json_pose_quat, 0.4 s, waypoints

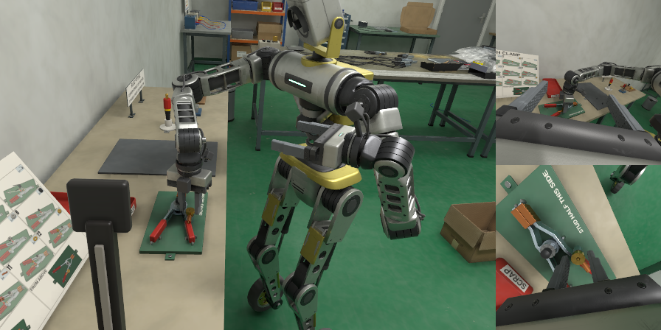R 458 2 52, 0 0 -100, -64 77 0, 34. L 332 241 346, 41 -91 -7, -91 -41 2, 110. Base. Camera 802 756 648, -51 -72 -48, -83 55 6
{"right": {"position": [0.458, 0.002, 0.052], "rotation": [0.001, -0.340, 0.940, 0.000], "gripper": 0.034}, "left": {"position": [0.332, 0.241, 0.346], "rotation": [0.377, 0.619, -0.390, 0.568], "gripper": 0.110}, "base": [0.000, 0.000, 0.000]}

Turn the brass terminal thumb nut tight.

{"right": {"position": [0.459, 0.002, 0.053], "rotation": [-0.002, -0.274, 0.962, -0.001], "gripper": 0.005}}
